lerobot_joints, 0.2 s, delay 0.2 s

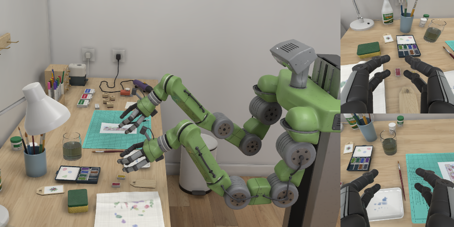R joints -14 25 86 26 26 -111 136, 700 -87 143, 72 0 -69, 0 -100 0, 78, tips 18 -47 147, 18 47 147, -18 47 147, -18 -47 146. L joints 1 9 64 74 153 108 -129, 689 178 108, 85 -11 -52, -13 -99 0, 30, tips 18 23 146, 18 -23 146, -18 -23 146, -18 23 146. Torso joints 345. Camera 630 1473 811, -7 -93 -37, -100 5 5
{"right_j1.pos": -14.1, "right_j2.pos": 24.7, "right_j3.pos": 86.1, "right_j4.pos": 25.8, "right_j5.pos": 26.2, "right_j6.pos": -111.3, "right_j7.pos": 135.8, "right_grip.pos": 62, "right_thumb_x.pos": 18.4, "right_thumb_y.pos": -47.3, "right_thumb_z.pos": 146.6, "right_index_x.pos": 18.4, "right_index_y.pos": 47.0, "right_index_z.pos": 146.9, "right_middle_x.pos": -18.4, "right_middle_y.pos": 47.5, "right_middle_z.pos": 146.7, "right_ring_x.pos": -18.4, "right_ring_y.pos": -47.2, "right_ring_z.pos": 146.4, "left_j1.pos": 1.1, "left_j2.pos": 9.1, "left_j3.pos": 64.4, "left_j4.pos": 73.8, "left_j5.pos": 152.9, "left_j6.pos": 107.6, "left_j7.pos": -128.8, "left_grip.pos": 24, "left_thumb_x.pos": 18.4, "left_thumb_y.pos": 23.1, "left_thumb_z.pos": 146.5, "left_index_x.pos": 18.4, "left_index_y.pos": -22.8, "left_index_z.pos": 146.4, "left_middle_x.pos": -18.4, "left_middle_y.pos": -22.8, "left_middle_z.pos": 146.4, "left_ring_x.pos": -18.4, "left_ring_y.pos": 22.6, "left_ring_z.pos": 146.4, "t1.pos": 345.3}

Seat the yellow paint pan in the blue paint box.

{"right_j1.pos": -10.0, "right_j2.pos": 21.7, "right_j3.pos": 93.5, "right_j4.pos": 24.5, "right_j5.pos": 34.3, "right_j6.pos": -120.7, "right_j7.pos": 137.8, "right_grip.pos": 62, "right_thumb_x.pos": 18.4, "right_thumb_y.pos": -47.1, "right_thumb_z.pos": 146.6, "right_index_x.pos": 18.4, "right_index_y.pos": 47.4, "right_index_z.pos": 146.9, "right_middle_x.pos": -18.4, "right_middle_y.pos": 47.1, "right_middle_z.pos": 146.5, "right_ring_x.pos": -18.4, "right_ring_y.pos": -47.6, "right_ring_z.pos": 146.4, "left_j1.pos": -5.9, "left_j2.pos": 2.5, "left_j3.pos": 57.8, "left_j4.pos": 81.0, "left_j5.pos": 156.9, "left_j6.pos": 90.3, "left_j7.pos": -119.2, "left_grip.pos": 24, "left_thumb_x.pos": 18.4, "left_thumb_y.pos": 22.7, "left_thumb_z.pos": 146.6, "left_index_x.pos": 18.4, "left_index_y.pos": -22.8, "left_index_z.pos": 146.2, "left_middle_x.pos": -18.4, "left_middle_y.pos": -22.8, "left_middle_z.pos": 146.2, "left_ring_x.pos": -18.4, "left_ring_y.pos": 22.9, "left_ring_z.pos": 146.2, "t1.pos": 344.8}
